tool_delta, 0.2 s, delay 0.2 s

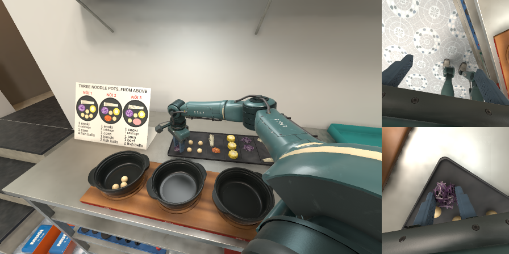R -56 492 537, -1 100 2, -60 -3 80, 35. L -499 285 128, 0 100 0, 79 0 62, 110. Base. Head -38 35. Camera 526, 0 57 82, 100 0 0

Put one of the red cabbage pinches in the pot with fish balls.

R560504435500500523495 L500500500 B500500500
